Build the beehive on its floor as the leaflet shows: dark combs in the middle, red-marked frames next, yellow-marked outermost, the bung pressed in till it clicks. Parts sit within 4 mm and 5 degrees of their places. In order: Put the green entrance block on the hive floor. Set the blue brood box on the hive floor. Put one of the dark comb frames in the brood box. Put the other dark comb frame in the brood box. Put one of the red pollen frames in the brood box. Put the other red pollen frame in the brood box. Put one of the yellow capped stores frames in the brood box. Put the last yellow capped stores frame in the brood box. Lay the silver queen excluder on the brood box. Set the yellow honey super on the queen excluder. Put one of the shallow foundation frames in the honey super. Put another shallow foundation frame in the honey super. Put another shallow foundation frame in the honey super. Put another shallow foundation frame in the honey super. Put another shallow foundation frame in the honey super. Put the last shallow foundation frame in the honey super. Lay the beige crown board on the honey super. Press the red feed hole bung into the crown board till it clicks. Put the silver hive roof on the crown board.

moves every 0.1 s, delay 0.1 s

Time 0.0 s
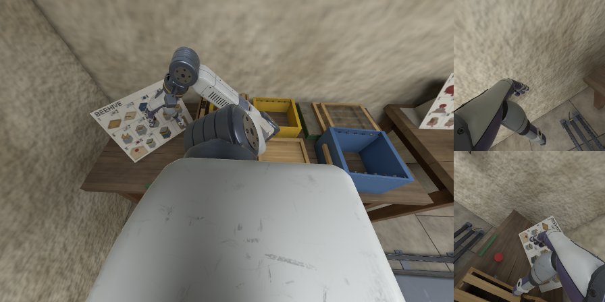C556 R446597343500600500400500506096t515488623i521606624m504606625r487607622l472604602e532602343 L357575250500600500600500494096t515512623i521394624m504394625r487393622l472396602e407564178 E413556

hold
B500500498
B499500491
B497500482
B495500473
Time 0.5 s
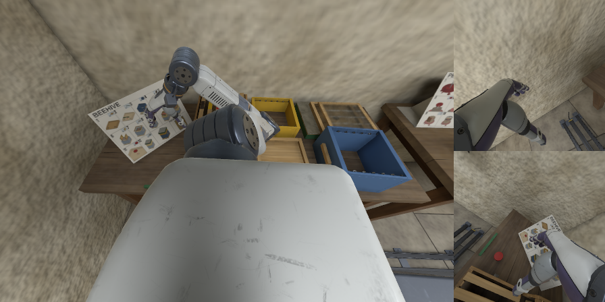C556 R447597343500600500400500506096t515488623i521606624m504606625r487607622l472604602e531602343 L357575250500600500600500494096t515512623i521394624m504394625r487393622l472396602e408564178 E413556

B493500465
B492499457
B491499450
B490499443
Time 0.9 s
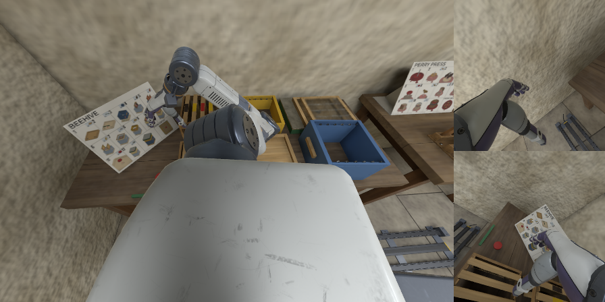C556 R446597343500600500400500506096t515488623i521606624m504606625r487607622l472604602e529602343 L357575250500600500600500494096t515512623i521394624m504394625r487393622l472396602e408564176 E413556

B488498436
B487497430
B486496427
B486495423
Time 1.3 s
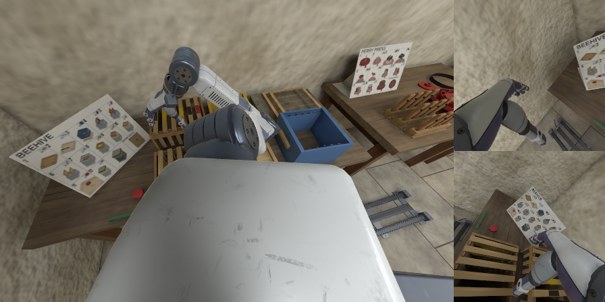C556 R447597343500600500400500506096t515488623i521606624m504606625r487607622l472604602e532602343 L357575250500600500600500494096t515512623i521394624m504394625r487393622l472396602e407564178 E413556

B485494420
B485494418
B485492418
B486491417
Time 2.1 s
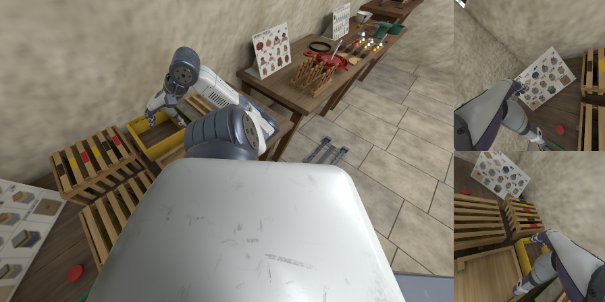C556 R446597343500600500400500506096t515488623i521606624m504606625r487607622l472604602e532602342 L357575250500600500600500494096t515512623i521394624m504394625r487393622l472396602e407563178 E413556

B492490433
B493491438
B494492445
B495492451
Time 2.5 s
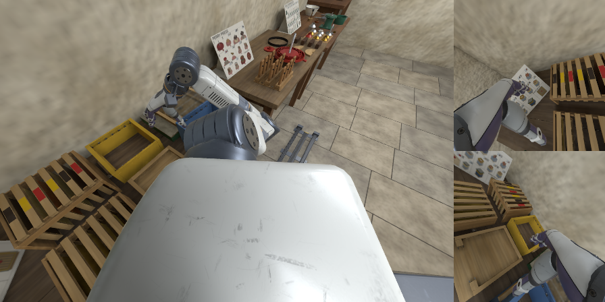C556 R446597343500600500400500506096t515488623i521606624m504606625r487607622l472604602e532602342 L357575250500600500600500494096t515512623i521394624m504394625r487393622l472396602e407563178 E413556

B496494459
B498495467
B499496476
B498498485
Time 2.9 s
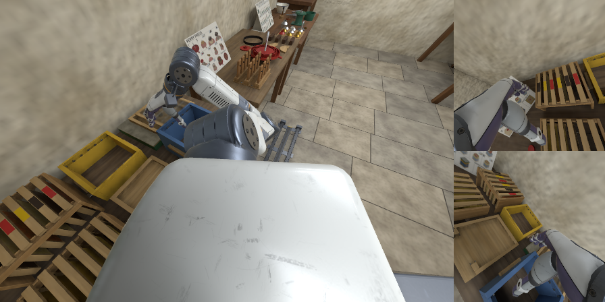C556 R446597343500600500400500506096t515488623i521606624m504606625r487607622l472604602e530602342 L357574250500600500600500494096t515512623i521394624m504394625r487393622l472396602e407564177 E413556

hold
hold
hold
hold
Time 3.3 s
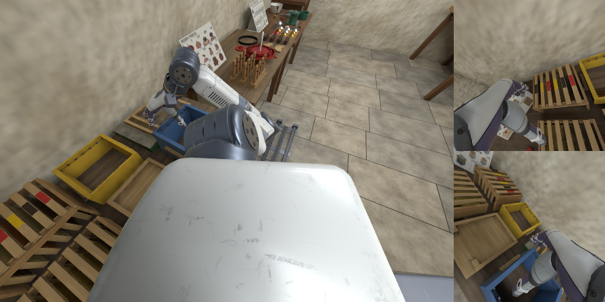C556 R446597343500600500400500506096t515488623i521606624m504606625r487607622l472604602e532602343 L357574250500600500600500494096t515512623i521394624m504394625r487393622l472396602e407564178 E413556

hold
hold
hold
hold
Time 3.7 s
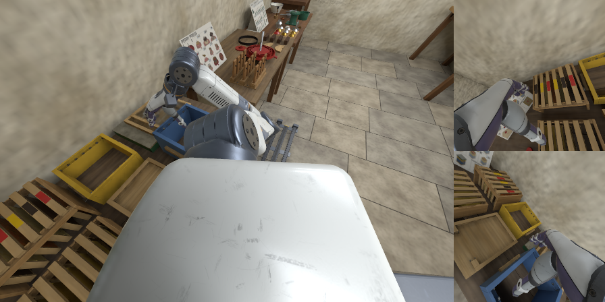C556 R446597343500600500400500506096t515488623i521606624m504606625r487607622l472604602e532602343 L357575250500600500600500494096t515512623i521394624m504394625r487393622l472396602e407564178 E413556

hold
E501500
E513498
E538494
E571490
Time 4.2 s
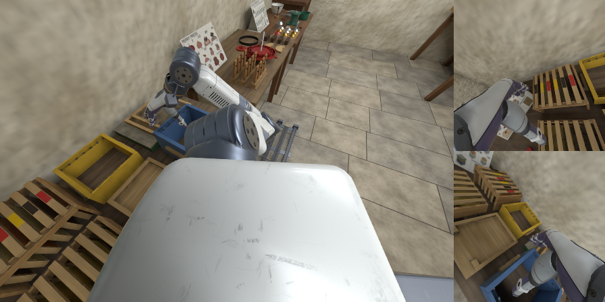C556 R448597344500600500400500507096t515488623i521606624m504606625r487607622l472604602e533602342 L357575251500600500600500493096t515512623i521394624m504394625r487393622l472396602e407564179 E414556

E603485
E629482
E645479
E650479
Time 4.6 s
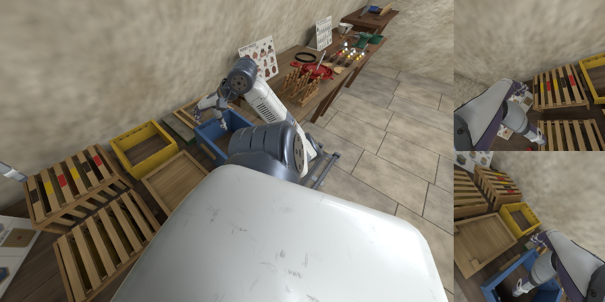C553 R493598354500600500410500543096t515488623i521606624m504606625r487607622l472604602e572603321 L375576301500600500590500457096t515512623i521394624m504394625r487393622l472396602e394565216 E435553

E642479
E623482
E595486
E560492
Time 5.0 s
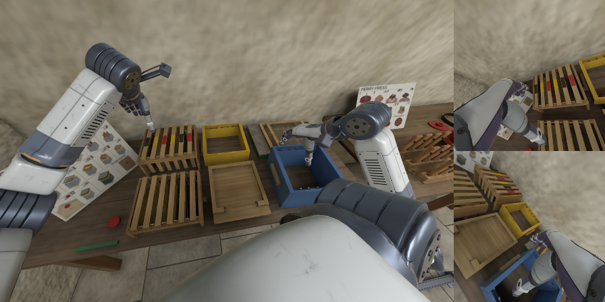C547 R566600333500600500451500587096t515488623i521606624m504606625r487607622l472604602e612605261 L439578358500600500549500413096t515512623i521394624m504394625r487393622l472396602e406567277 E471547

hold
hold
hold
hold
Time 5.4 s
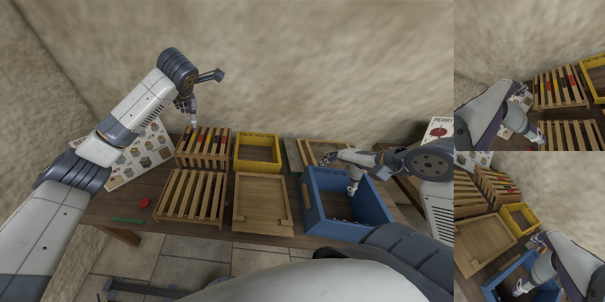C546 R586600317500600500470500595096t515488623i521606624m504606625r487607622l472604602e616606237 L467578367500600500530500405096t515512623i521394624m504394625r487393622l472396602e418567295 E482546

hold
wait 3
Li501500500m501500500r500516501l500505502
Li502500500r500543492l502529507
Li502500500m502500500r502562465l506558491
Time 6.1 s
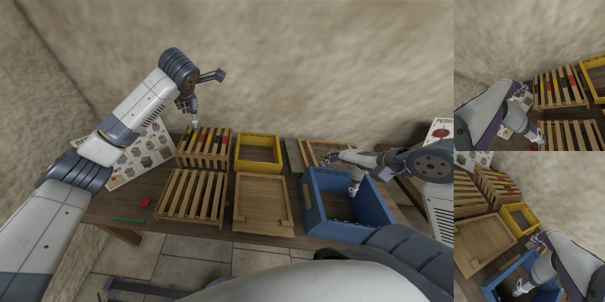C546 R587600316500600500471500596096t515488623i521606624m504606625r487607622l472604602e616606236 L468578368500600500529500404096t515512623i521394624m504394625r487397622l472397603e418567295 E483546

Lr503547448l507558463
Ll505531455
Lr501503481l501506468
hold
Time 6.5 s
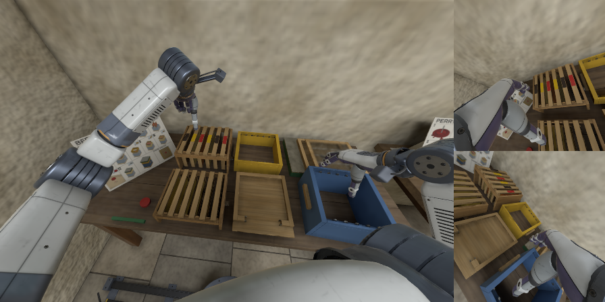C546 R587600316500600500471500596096t515488623i521606624m504606625r487607622l472604602e616606236 L468578368500600500530500404096t515512623i523394624m506394625r490461571l479462567e418567295 E483546

L500501500t500497501i500504501m500504500r500499496l500500495
L498509498t500488501i500515501m500512500l500500498e494501498
L494519496500501500500m500512500e488509494
L488533493500502500500t500488500i501511500m500512500e482520489
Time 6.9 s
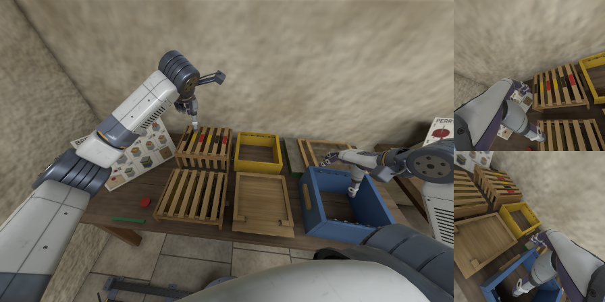C546 R587600316500600500471500596096t515488623i521606624m504606625r487607622l472604602e616606236 L467581367500600500529500404086t515504625i523405626m506402625r490460567l479461560e417568295 E483546

L482544490500502500500t500489500i501511500m500512500e477529483
L477550486500503500500t500487500i500512500m500512500e472532478
L473549484500503500500t500487500i500511500m500512500e469531473
L469545482500504500500t500490500i500505500m500505500
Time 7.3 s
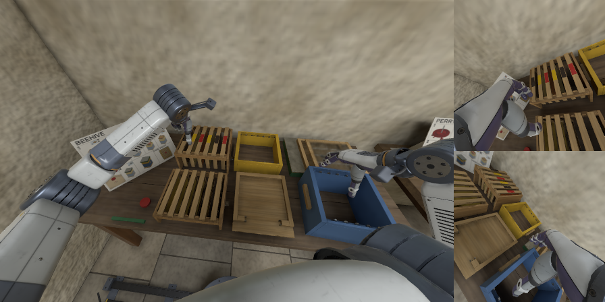C546 R587600316500600500471500596096t515488623i521606624m504606625r487607622l472604602e616606236 L460599362500600500526500403056t515490624i524420626m506417625r490460567l479461560e408578288 E483546

L466542480500504500500t500497500i500504500m500505500
L462539477500505500500t500498500i500502500m500504500
L459534476500505500500t500496499i500504499m500504499r500500499
L456529476500505499500t500499500i500501500m500501500
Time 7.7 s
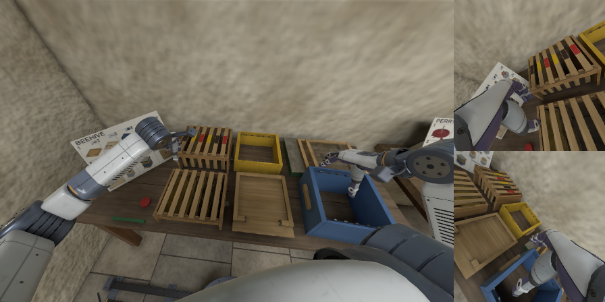C546 R587601316500600500471500596096t515488623i521606624m504606625r487607622l472604602e616606236 L445616354500600500520501402044t515483624i524425626m506424625r490460567l479461560e395589275 E483546

L454526475499505499500t500499500i500499500e464504455
L453522474499506500500e465497454
L452520473500506500500e467494452
L452519473500506500500
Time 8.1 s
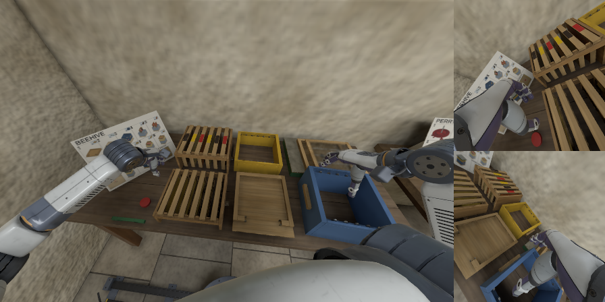C546 R587601316500600500471500596096t515488623i521606624m504606625r487607622l472604602e616606236 L428625345500600500513500401042t515482624i524425625m506424625r490460566l479461560e380591256 E483546

L451519473500506500500
L452519473500506500500
L452519473500505500500
L451519473500505500500
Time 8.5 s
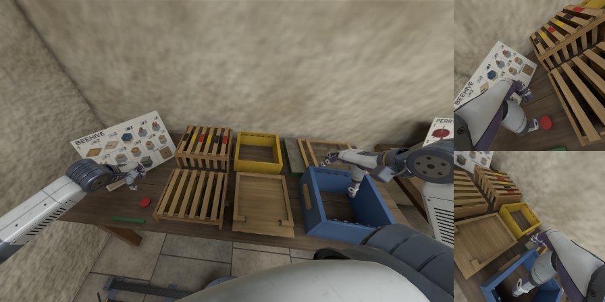C546 R587600316500600500471500596096t515488623i521606624m504606625r487607622l472604602e616606236 L406634332500600500503500400042t515482624i524424625m506424625r490460566l479461560e369587236 E483546

L452519474500506500500
L453522474500506500500
L454526475500505500500
L460535478500504500500
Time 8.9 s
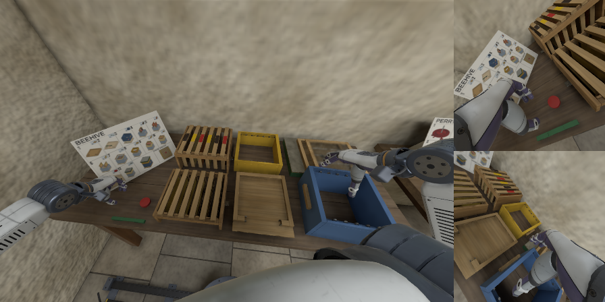C546 R587600316500600500471500596096t515488623i521606624m504606625r487607622l472604602e616606236 L386643321500600500495500400042t515482624i524424625m506424625r490460566l479461560e364580220 E483546

L468543482500504500500
L479549488
L487551493500501500500e505515507
L495544497
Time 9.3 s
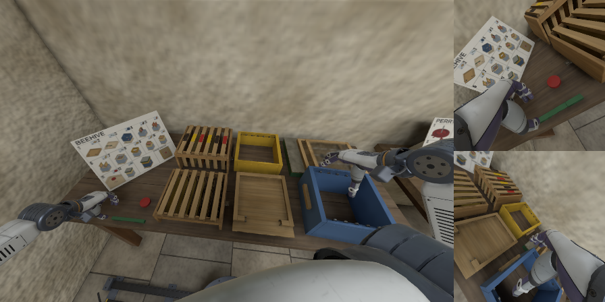C546 R587600316500600500471500596096t515488623i521606624m504606625r487607622l472604602e616606236 L374661315500600500490500400042t515482624i524424625m506424625r490460566l479461560e364580215 E483546

L498530500
L500517499
hold
hold
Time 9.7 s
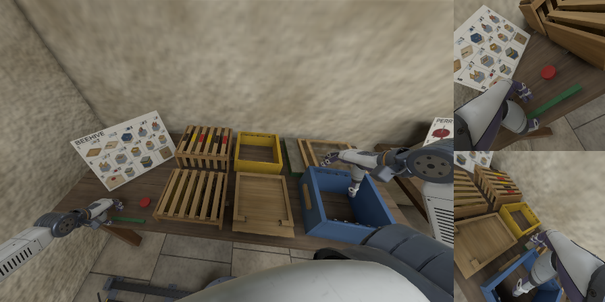C546 R587600316500600500471500596096t515488623i521606624m504606625r487607622l472604602e617606236 L373672314500600500490500400042t515482624i524424625m506424625r490460566l479461560e366585217 E483546

hold
L500504501t500496500i500505500m500505500
L500509501
L500514501t500496500i500505500m500505500
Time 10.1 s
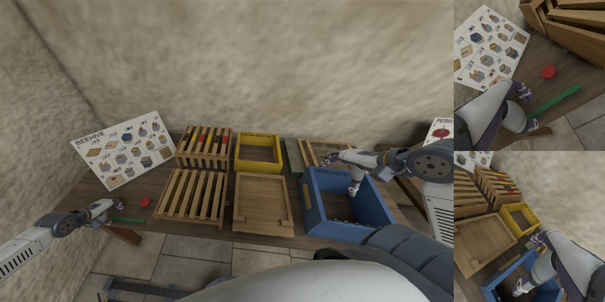C546 R587600316500600500471500596096t515488623i521606624m504606625r487607622l472604602e616606236 L373672314500600500490500400040t515481624i524426625m506425625r490460566l479461560e366586218 E483546

L500514501t500496500i500505500m500505500
L500514500t500496500i500505500m500505500
L500511499t500496500i500505500m500505500
L500508499t500496500i500505500m500505500
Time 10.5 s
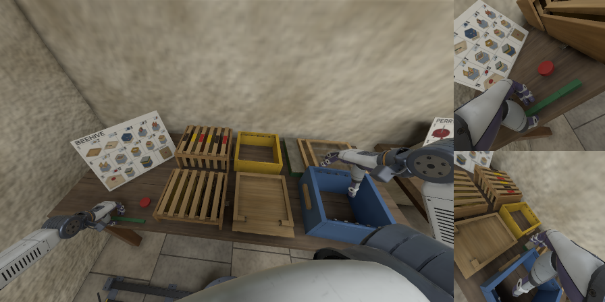C546 R587600316500600500471500596096t515488623i521606624m504606625r487607622l472604602e617606236 L373679314500600500490500400027t515475624i524433625m506433625r490460566l479461560e367589219 E483546

L500505500t500496500i500505500m500505500
Lt500496500i500505500m500505500
Lt500496500i500505500m500505500
Lt500496500i500505500m500505500
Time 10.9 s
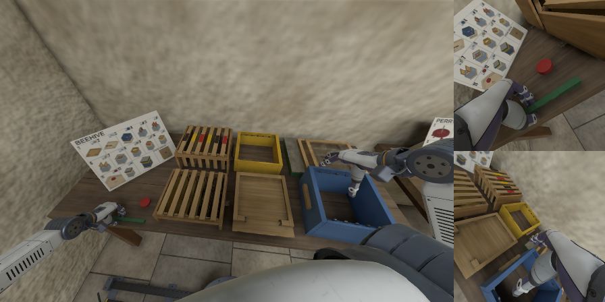C546 R587600316500600500471500596096t515488623i521606624m504606625r487607622l472604602e616606236 L373680314500600500490500400016t516470624i524439626m506439625r490460566l479461560e368590220 E483546

Lt499496500i500506500m500505500
Lt499500500i500502500m500506500
L500498500t500494498i499503498m500503498
L500489500t501486496i498505498m500504497r500500497l501500498
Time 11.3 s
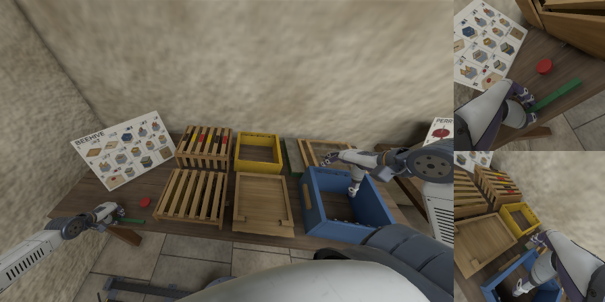C546 R587600316500600500471500596096t515488623i521606624m504606625r487607622l472604602e616606236 L373680314500600500490500400011t515470625i524443626m506443626r490460566l479461560e368590220 E483546

L500477500t502480493i498507497m500506496
L500462500t502482494r500500497l501500497
L501452500i499510496m499508496r500500497
L507447501m499509496r500500497l501500497
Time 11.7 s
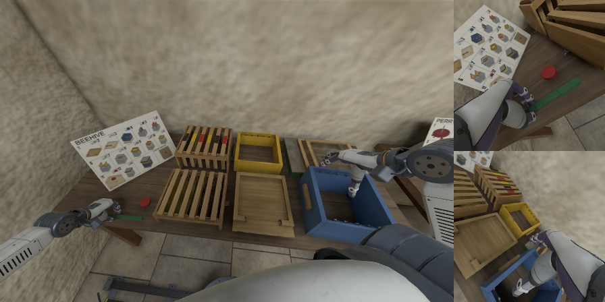C546 R587600316500600500471500596096t515488623i521606624m504606625r487607622l472604602e617606236 L373669314500600500490500400009t516467624i523443625m507443625r490460563l479461557e366586217 E483546

L517450502i498509497r500500497
L532462505501501499500
L545476506502501499500r500499497l500500498
L554489507502500499500
